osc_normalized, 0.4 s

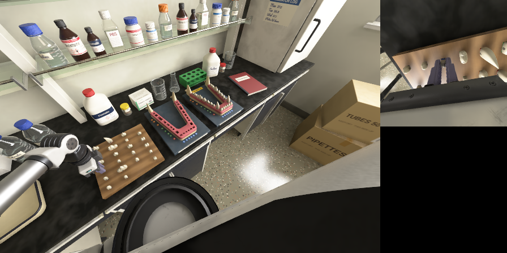R 559 282 45, 0 0 -100, 95 30 0, 12. Base. Camera 241 -25 611, 57 -21 -79, -34 -94 0

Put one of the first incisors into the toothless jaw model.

[0.019, -0.145, 0.341, 0.000, 0.000, 0.000, 0.85, 0.000, 0.000, 0.000]
